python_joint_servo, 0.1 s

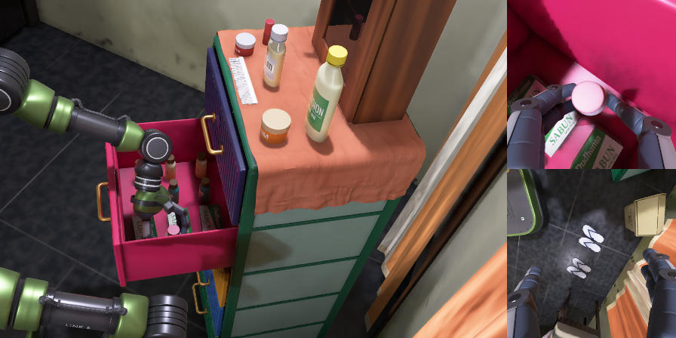R joints 0 40 34 0 -114 0, 600 -220 815, 0 0 -100, 100 0 0, 126, tips 0 -75 146, 12 74 147, -12 74 147. L joints 1 32 34 44 -80 16, 658 115 764, 44 -31 -84, -71 -70 -12, 34, tips 0 26 146, 12 -26 146, -12 -24 146. Torso joints 693. Camera 714 -589 1912, 10 63 -77, 99 -2 11
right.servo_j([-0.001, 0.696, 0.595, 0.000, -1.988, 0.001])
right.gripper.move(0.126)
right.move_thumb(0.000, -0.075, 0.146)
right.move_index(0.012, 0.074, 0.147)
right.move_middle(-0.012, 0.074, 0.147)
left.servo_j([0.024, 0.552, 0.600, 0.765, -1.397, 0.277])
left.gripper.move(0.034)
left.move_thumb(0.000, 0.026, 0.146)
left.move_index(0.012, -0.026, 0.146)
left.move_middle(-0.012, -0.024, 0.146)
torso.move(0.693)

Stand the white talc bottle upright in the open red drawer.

right.servo_j([0.000, 0.683, 0.634, 0.000, -2.014, 0.000])
left.servo_j([0.024, 0.533, 0.650, 0.762, -1.419, 0.299])
left.gripper.move(0.019)
left.move_thumb(0.000, 0.014, 0.143)
left.move_index(0.012, -0.015, 0.144)
left.move_middle(-0.012, -0.014, 0.143)
torso.move(0.669)
